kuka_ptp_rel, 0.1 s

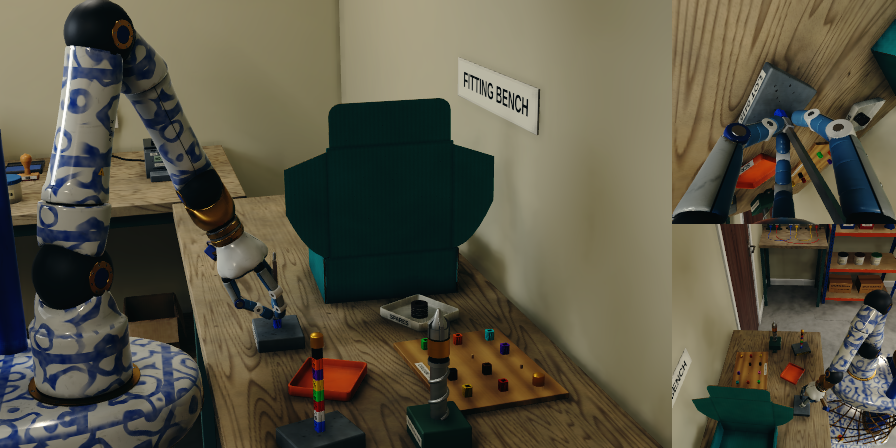R joints -50 11 -3 141 -61 20 104, 364 211 909, 44 1 -90, 90 -1 44, 16, tips 0 -8 147, 18 9 148, -17 9 148. Torso joints 518. Base. Camera 179 -1391 1554, 18 94 -30, 98 -19 -3

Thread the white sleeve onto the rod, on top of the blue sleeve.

PTP_REL {A1 -0.41, A2 -0.86, A3 0.44, A4 0.59, A5 0.60, A6 0.57, A7 0.07}
